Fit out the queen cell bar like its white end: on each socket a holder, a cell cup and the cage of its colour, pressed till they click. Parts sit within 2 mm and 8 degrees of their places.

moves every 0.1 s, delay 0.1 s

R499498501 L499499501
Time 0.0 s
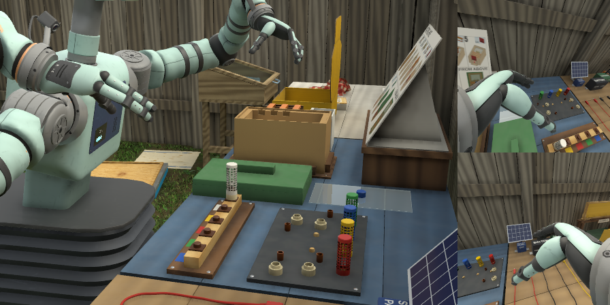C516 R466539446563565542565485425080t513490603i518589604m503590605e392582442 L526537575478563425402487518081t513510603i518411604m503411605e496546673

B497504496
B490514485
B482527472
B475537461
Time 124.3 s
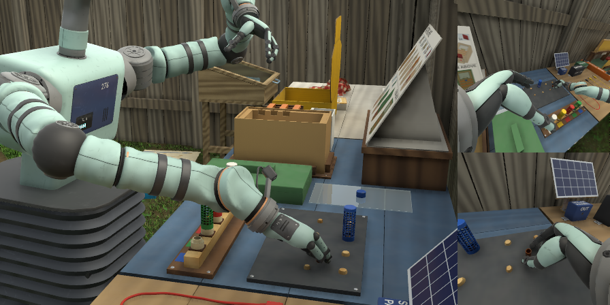C516 R541615486552575541561500421013t513522605i513558606m505537562e432563478 L512537582463563431408487538081t513510603i518411604m503411605e502546684

Rt500504500i500495500
Rt500506500i500493500
Rt500506500i500492500
Rt500506500i501492500
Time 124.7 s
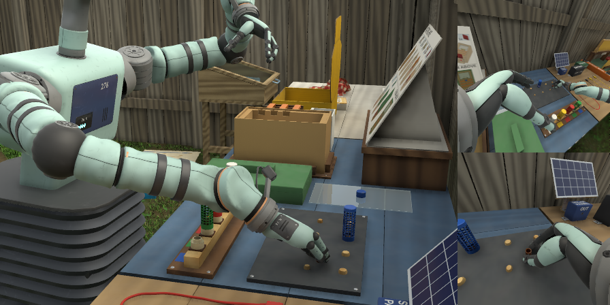C516 R541615486552575541561500421005t513526605i513552606m505537562e432563478 L512537582463563431408487538081t513510603i518411604m503411605e502546684

Rt500505500i501492500
Rt500502500i501495499
R498497501t500503499i500495498m500500499
R496492501i500497498m500500498
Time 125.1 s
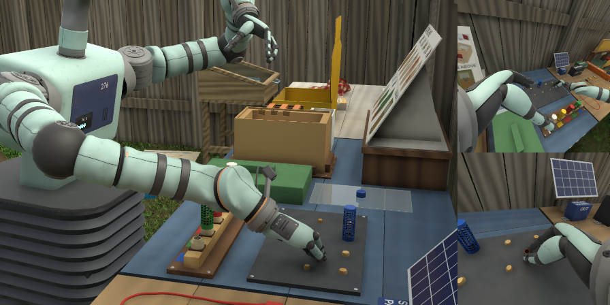C516 R540614486552575541561500421002t512526606i514546606m505537562e431563478 L512537582463563431408487538081t513510603i518411604m503411605e502546684

R490487501500501500500t501505498m500500497
R474485501500502500500i500499499
R459485501500504500500e467488483
R452486502500504500500e462487483
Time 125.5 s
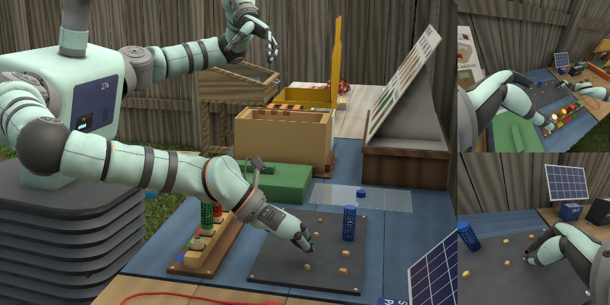C516 R530609486554575538558500419002t513526605i514546606m505537560e422559473 L512537582463563431408487538081t513510603i518411604m503411605e502546684

R450488502500504500500e462488486
R451490502501503500500e462487489
R451491502501503501500
R451491502500504501500
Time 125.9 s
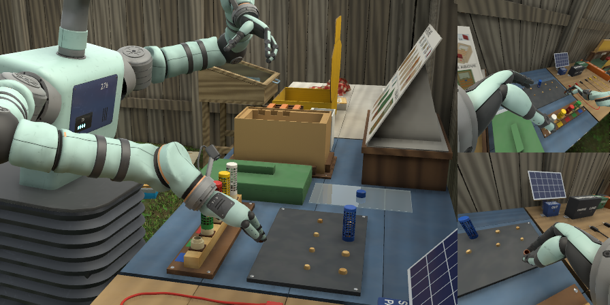C516 R509605487556575535553500415002t513526605i514546606m505537559e404553468 L512537582463563431408487538081t513510603i518411604m503411605e502546684

R451491502500504500500
R455493502500503500500
R462495502500502501500
R473498501
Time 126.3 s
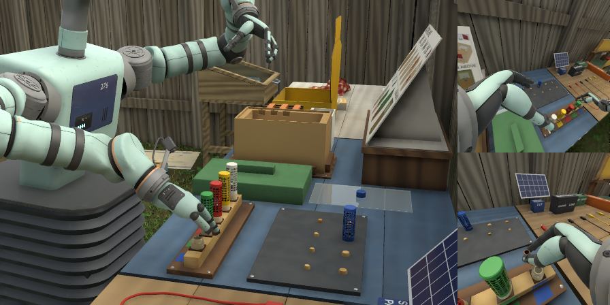C516 R490602488558575532549500413002t513526605i514546606m505537559e388546467 L512537582463563431408487538081t513510603i518411604m503411605e502546684

R484500501500501501500
R493500501
R498499501500500500500
R499498501
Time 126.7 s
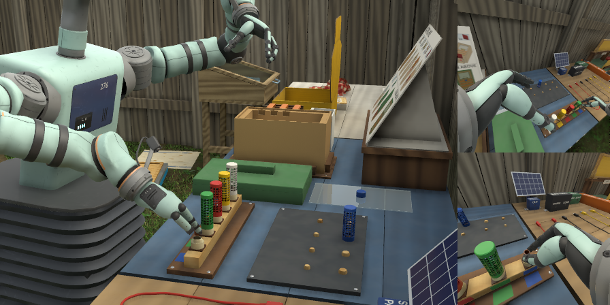C516 R486603488558575532548500412002t513526605i514546606m505537559e385545468 L512537582463563431408487538081t513510603i518411604m503411605e502546684

hold
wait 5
R499499498
R499499497
R499500498
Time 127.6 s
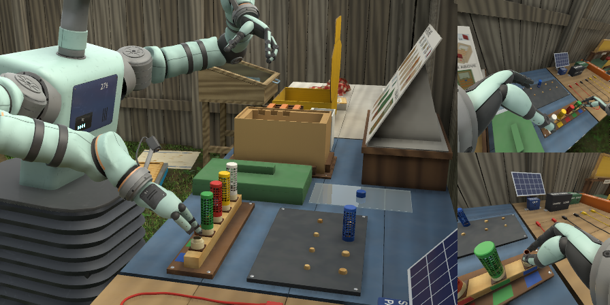C516 R486603487558575532548500412002t513526605i514546606m505537559e384544468 L512537582463563431408487538081t513510603i518411604m503411605e502546684

R499502500
R499504501
R499505501
R500503500
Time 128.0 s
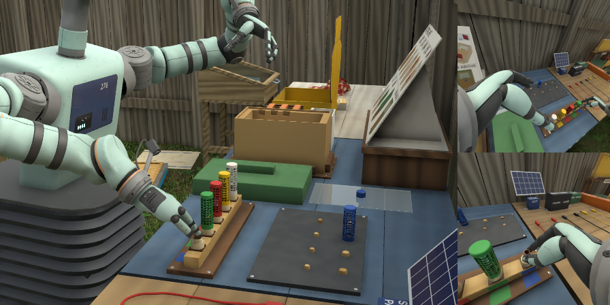C516 R486604487558575532548500412002t513526605i514546606m505537559e385545468 L512537582463563431408487538081t513510603i518411604m503411605e502546684

hold
R499499501
hold
R499498501t501504499
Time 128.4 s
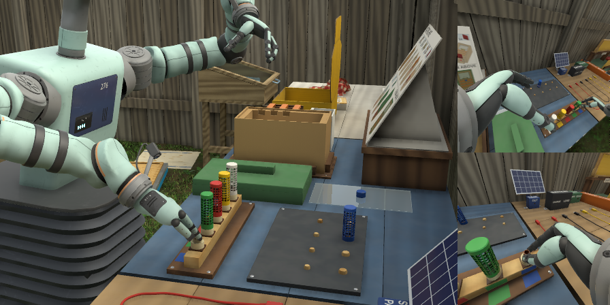C516 R486605487558575532548500412003t513526605i514545606m505537559e385546468 L512537582463563431408487538081t513510603i518411604m503411605e502546684

Rt500501500i500500501
Rt500499500
Rt500499500i500501500
Rt500498500i500502501
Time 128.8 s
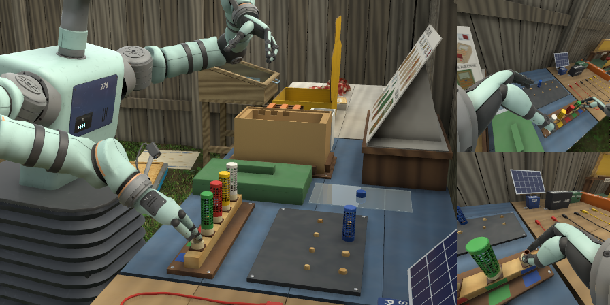C516 R486605487558575532548500412004t513524605i514546606m505537559e385546468 L512537582463563431408487538081t513510603i518411604m503411605e502546684

Rt500498500
Rt500495500i499506500
Ri499508499m500500502
Rt500499500
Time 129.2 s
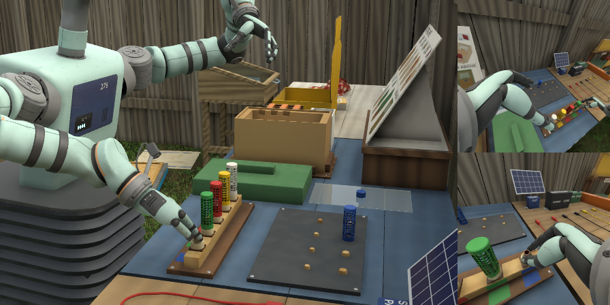C516 R486605487558575532548500412009t513521605i513549607m505537559e385546468 L512537582463563431408487538081t513510603i518411604m503411605e502546684

Rt500502499i500505498
Rt500504499m500500501
Ri500501500
R499497501t500499500i500503500
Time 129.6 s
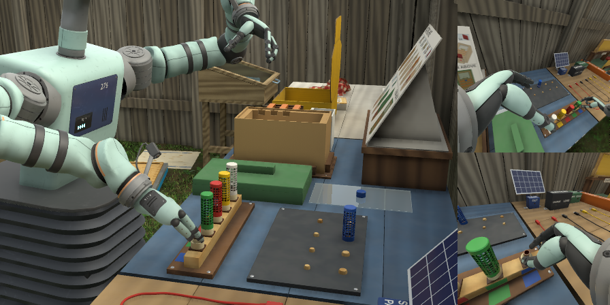C516 R486605487558575532548500412011t513522604i513555605m505537562e385546468 L512537582463563431408487538081t513510603i518411604m503411605e502546684

R501492501t500493500i500507500
R505486501500499500500
R520486506500497500500
R535490511500495499500e531510497
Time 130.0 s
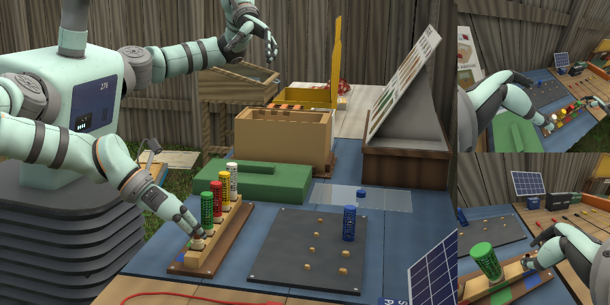C516 R488602487557575533549500413019t512517604i513561605m505537562e388546467 L512537582463563431408487538081t513510603i518411604m503411605e502546684

R543493513500494499500e539512499
R544493513500494500500
R543494513500494500500
R543495513500494499500
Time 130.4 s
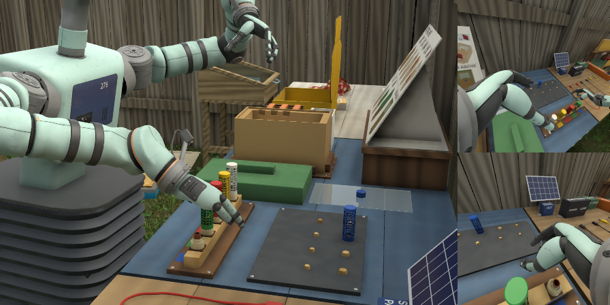C516 R507599492554575538557501418021t512516604i513562605m505537562e405551468 L512537581463563431408487538081t513510603i518411604m503411605e502546684

R543495513500494499500
R543495513500494499500
R543496513500494499500e541506515
R544497513500495499500e541504518
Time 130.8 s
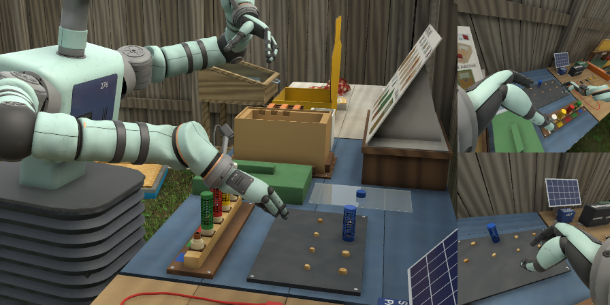C516 R526598498550575543565501424021t512516604i513562605m505537562e422554473 L512537582463563431408487538081t513510603i518411604m503411605e502546684

R544497513500495499500
R542497513500494499500
R538498512500495498500
R532500510500496498500
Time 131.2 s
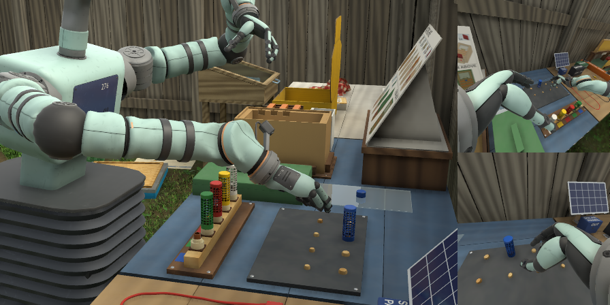C516 R546597504546574548571501430021t512516604i513562605m505537562e438556482 L512537582463563431408487538081t513510603i518411604m503411605e502546684

R522501506500498499500
R512501503
R505500501
hold
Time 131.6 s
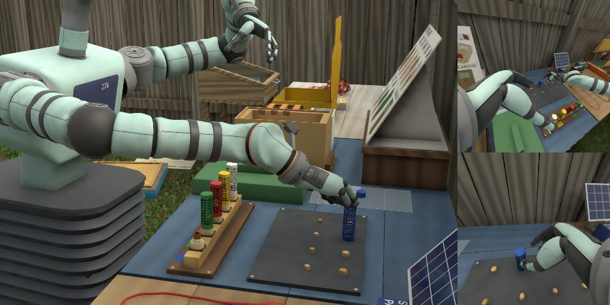C516 R555598506546574550573500432021t512516604i513562605m505537562e444557488 L512537582463563431408487538081t513510603i518411604m503411605e502546684

hold
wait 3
R498499500
hold
hold
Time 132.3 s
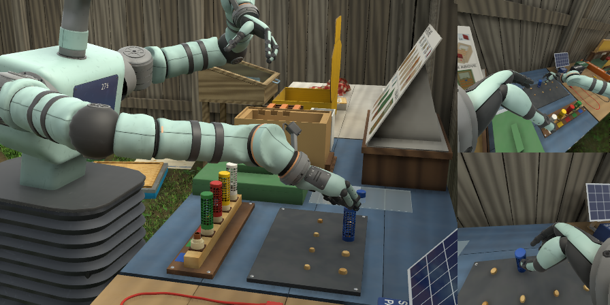C516 R555598506546574549573500432021t512516604i513562605m505537562e444558487 L512537582463563431408487538081t513510603i518411604m503411605e502546684

R502505505
R506512509
R506512509
R504507506
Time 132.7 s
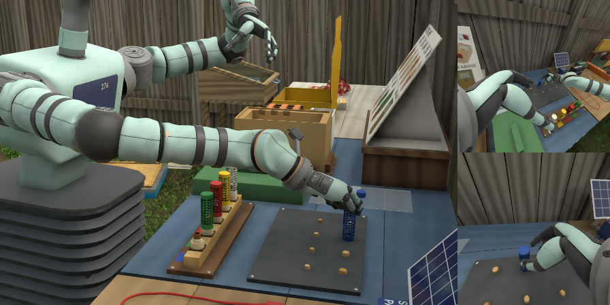C516 R557603508546574549573500432021t512516604i513562605m505537562e447560490 L512537582463563431408487538081t513510603i518411604m503411605e502546684

R501502504
R499499502
hold
Rt500503500i499497500
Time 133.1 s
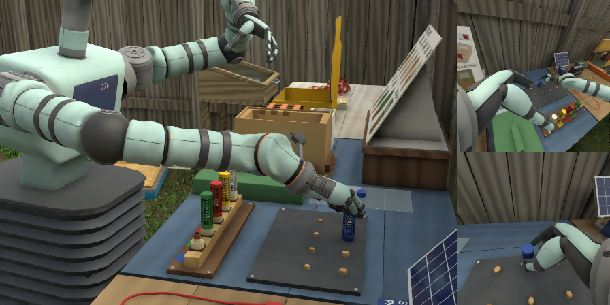C516 R558604509546574549573500432021t512516604i513562605m505537562e448561491 L512537582463563431408487538081t513510603i518411604m503411605e502546684

Rt500505500i499495500
Rt500505500i500495500
Rt500504500i500494500
Rt500504500i500494500m500500501
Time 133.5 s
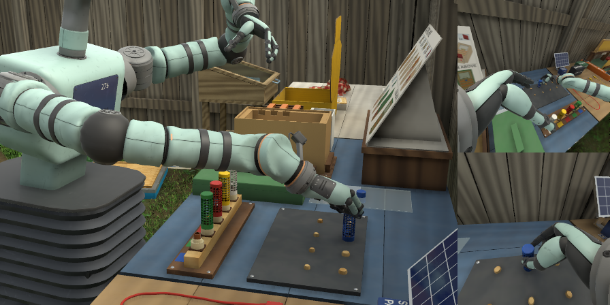C516 R558604509546574549573500432013t513521604i513557605m505537562e448561491 L512537582463563431408487538081t513510603i518411604m503411605e502546684

Rt500504500i500494500
Rt500499500i500498500
Rt500503499i501495498m500500499
R498497500t500507498i501493497m500500497
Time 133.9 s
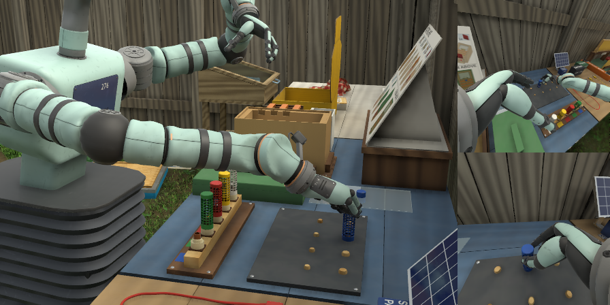C516 R558604509546574549573500432011t513521604i513554606m505537562e448561491 L512537582463563431408487538081t513510603i518411604m503411605e502546684

R498491500t501508498i501494498
R495483500m500500497e498490498
R479482495500502500500i501494499m500500497e486486485
R461484489500505500500
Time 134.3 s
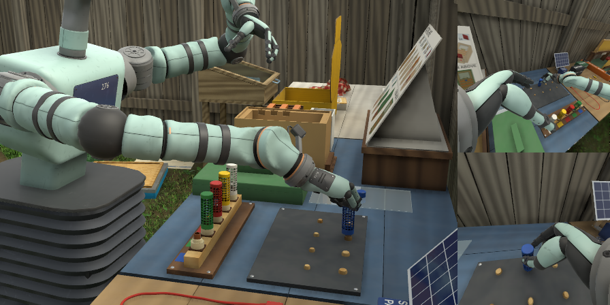C516 R555598508547574549572500431010t513523604i513554605m505537559e444557488 L512537582463562431408487538081t513510603i518411604m503411605e502546684

R453487487500506500500m500500497
R451490486500506500500
R451491486500506501500
R452492486501506501500m500501498
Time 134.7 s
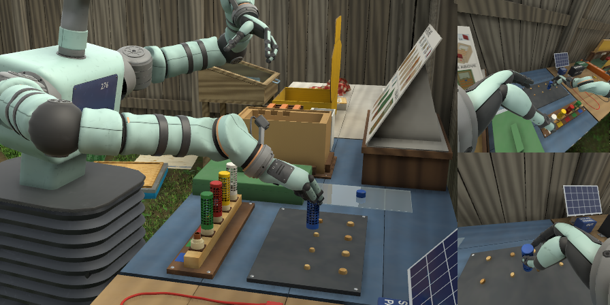C516 R534594502551574544565500424010t513523604i513553605m505537556e427553475 L512537582463563431408487538081t513510603i518411604m503411605e502546684

R452492486501506500500
R451493486500506501500e459487486
R451493487500506501500e460485490
R451493487500506500500
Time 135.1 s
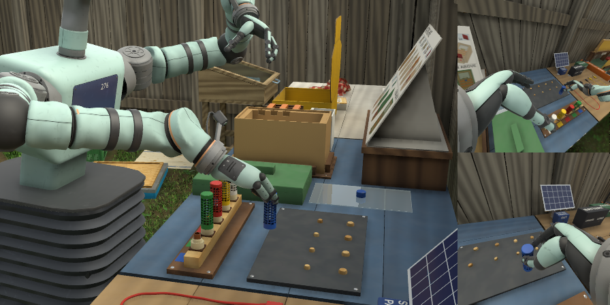C516 R513591496555574539557500418010t513523604i513553605m505538554e408547469 L512537582463563431408487538081t513510603i518411604m503411605e502546684

R451493486500506501500
R452494486500506501500
R457495488500505501500
R463497490501504501500
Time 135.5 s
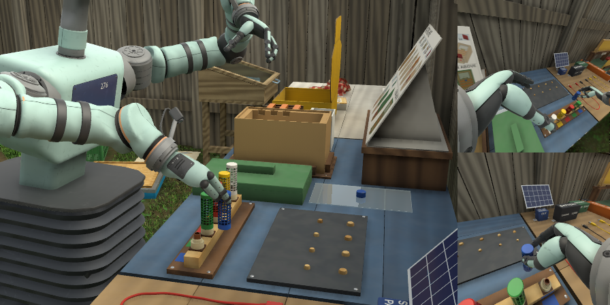C516 R493589490559574534550500413010t513523604i513553605m505538554e389541468 L512537582463563431408487538081t513510603i518411604m503411605e502546684

R474499493
R484500496500501500500
hold
R498499500
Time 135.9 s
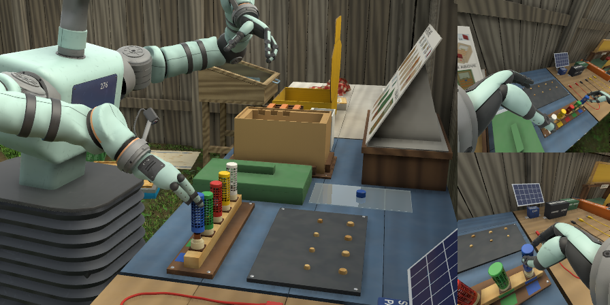C516 R486589487559574533548500412010t513523604i513553605m505538554e381538470 L512537582463563431408487538081t513510603i518411604m503411605e502546684

hold
hold
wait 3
R500498501
hold
